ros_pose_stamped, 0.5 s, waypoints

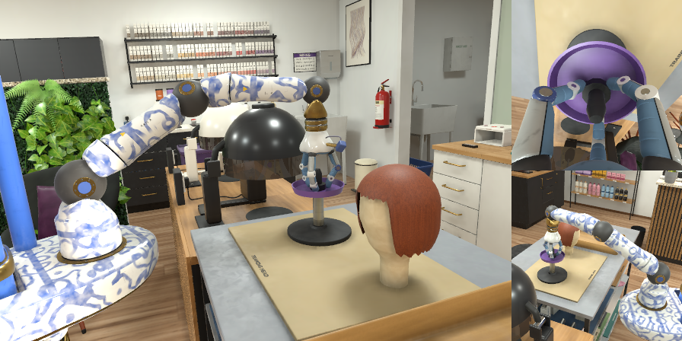R 585 -282 157, 0 1 -100, -79 62 0, 37, tips 0 -27 147, 25 10 146, -20 17 146. Base. Camera -163 -903 433, 63 74 -23, 75 -66 -6
pose: {position: {x: 0.5849, y: -0.2824, z: 0.1573}, orientation: {x: -0.437, y: 0.900, z: 0.002, w: 0.003}}
gripper: {position: 0.0374}
thumb: {thumb_x: 0.0000, thumb_y: -0.0271, thumb_z: 0.1468}
index: {index_x: 0.0253, index_y: 0.0103, index_z: 0.1464}
middle: {middle_x: -0.0197, middle_y: 0.0167, middle_z: 0.1459}
base: {forward: 0.0000, left: 0.0000, turn_left: 0.000}

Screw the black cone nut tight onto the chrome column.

pose: {position: {x: 0.5848, y: -0.2827, z: 0.1571}, orientation: {x: -0.527, y: 0.850, z: 0.002, w: 0.002}}
gripper: {position: 0.0523}
thumb: {thumb_x: 0.0000, thumb_y: -0.0356, thumb_z: 0.1470}
index: {index_x: 0.0323, index_y: 0.0163, index_z: 0.1464}
middle: {middle_x: -0.0297, middle_y: 0.0194, middle_z: 0.1461}
base: {forward: -0.0001, left: -0.0002, turn_left: 0.000}
